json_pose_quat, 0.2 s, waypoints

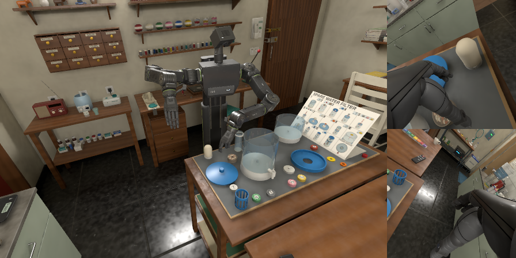R 611 -356 1132, 1 0 -100, 100 0 1, 81, tips 13 -10 103, 18 89 104, 3 90 105, -11 90 102, -24 88 86. L 485 -73 843, -19 6 -98, -57 81 16, 78, tips 12 6 105, 20 -85 106, 5 -85 106, -8 -34 55, -18 -33 50. Base. Camera 1428 -357 1570, -85 9 -52, 14 99 -7
{"right": {"position": [0.611, -0.356, 1.132], "rotation": [0.003, 0.707, 0.708, 0.003], "gripper": 0.081, "thumb": [0.013, -0.010, 0.103], "index": [0.018, 0.089, 0.104], "middle": [0.003, 0.090, 0.105], "ring": [-0.011, 0.090, 0.102], "little": [-0.024, 0.088, 0.086]}, "left": {"position": [0.485, -0.073, 0.843], "rotation": [0.082, 0.306, -0.947, -0.056], "gripper": 0.078, "thumb": [0.012, 0.006, 0.105], "index": [0.020, -0.085, 0.106], "middle": [0.005, -0.085, 0.106], "ring": [-0.008, -0.034, 0.055], "little": [-0.018, -0.033, 0.050]}, "base": [0.000, 0.000, 0.000]}

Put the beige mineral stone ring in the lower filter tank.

{"left": {"position": [0.492, -0.072, 0.847], "rotation": [0.087, 0.403, -0.910, -0.044], "ring": [-0.008, -0.034, 0.056]}}
